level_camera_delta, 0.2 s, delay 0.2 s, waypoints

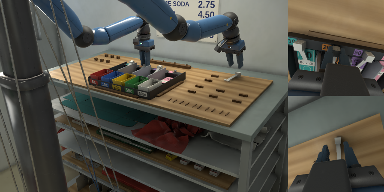R 409 433 1358, 25 94 23, 67 0 -74, 40. L -16 448 1496, 0 100 0, 80 0 -60, 19. Base. Camera 514, -2 39 92, 100 5 0

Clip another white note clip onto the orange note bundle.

R500500501 L500500500500500500511 B500500500
